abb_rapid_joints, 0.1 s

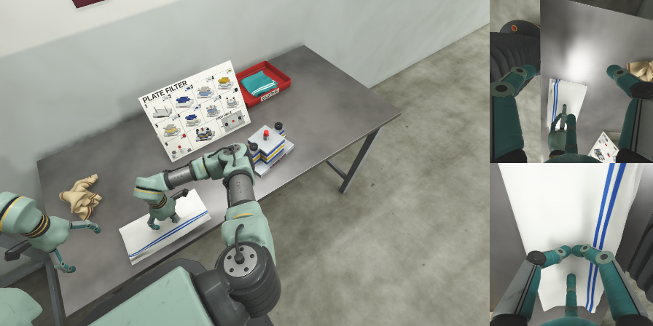R joints 67 30 -91 101 -143 98 74, 454 -120 16, 0 0 -100, -86 51 0, 35, tips 0 -9 147, 9 5 147, -49 28 146. L joints 90 36 -94 112 -125 105 82, 454 143 180, 0 0 -100, 78 63 0, 119, tips 0 68 147, 58 -34 147, -58 -34 147. Torso joints 462. Base. Camera -36 -182 913, 50 -28 -82, -55 -83 -5
T_ROB_R: MoveAbsJ [66.7,30.1,-91.0,101.4,-142.6,98.1,73.9], vmax, fine, tool0;
T_ROB_R: g_MoveTo 34.9;
T_ROB_R: Set_thumb [0.0,-9.4,146.6];
T_ROB_R: Set_index [8.7,4.7,146.6];
T_ROB_R: Set_middle [-49.5,28.4,146.5];
T_ROB_L: MoveAbsJ [89.9,35.6,-93.6,111.8,-124.5,105.0,82.2], vmax, fine, tool0;
T_ROB_L: g_MoveTo 119.1;
T_ROB_L: Set_thumb [0.0,67.7,146.8];
T_ROB_L: Set_index [58.3,-33.5,146.8];
T_ROB_L: Set_middle [-58.5,-34.2,147.0];
Set_torso [461.8];
Set_base [0.0,0.0,0.0];

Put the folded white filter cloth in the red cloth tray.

T_ROB_R: MoveAbsJ [66.5,30.1,-91.1,101.2,-142.6,97.9,73.9], vmax, fine, tool0;
T_ROB_R: g_MoveTo 22.8;
T_ROB_R: Set_thumb [0.0,-9.9,147.0];
T_ROB_R: Set_index [9.2,5.0,146.6];
T_ROB_R: Set_middle [-33.1,18.8,146.5];
T_ROB_L: MoveAbsJ [89.9,35.6,-93.5,111.7,-124.5,105.0,82.2], vmax, fine, tool0;
T_ROB_L: g_MoveTo 119.5;
T_ROB_L: Set_thumb [0.0,67.5,146.7];
T_ROB_L: Set_index [58.6,-33.8,146.7];
T_ROB_L: Set_middle [-58.5,-34.1,146.9];
